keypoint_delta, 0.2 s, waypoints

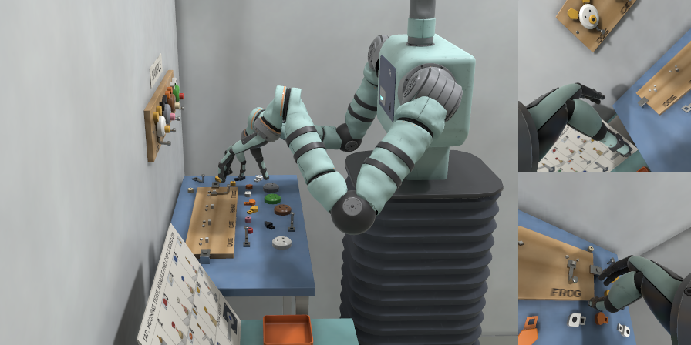R -81 723 1827, 0 100 -3, -82 2 57, 33, tips 12 16 105, 20 62 105, 5 62 105. L -39 546 1355, 0 100 0, 100 0 1, 81, tips 13 10 103, 18 -89 104, 3 -90 105. Base. Camera 1639, 0 37 93, 100 1 0

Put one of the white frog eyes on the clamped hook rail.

R535496557505501502495501502t500499500i500500500m500500500 L501500502500499499500499498 B500500500
